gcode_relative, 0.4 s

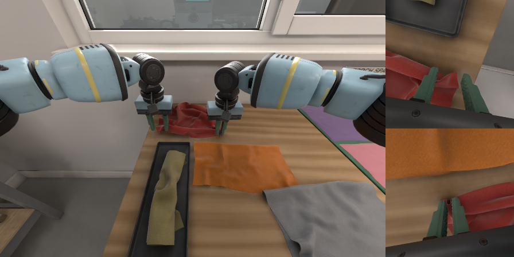R 618 -104 800, 1 1 -100, -4 100 1, 10. L 623 124 819, 0 1 -100, 1 100 1, 40. Base. Head 0 42. Camera 246 0 1150, 74 0 -67, 0 -100 0

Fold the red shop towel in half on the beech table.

T1 G91 G1 X0.0 Y0.0 Z0.0 A0.0 B0.0 C0.0 S5.1
T2 G91 G1 X-1.5 Y-0.9 Z2.8
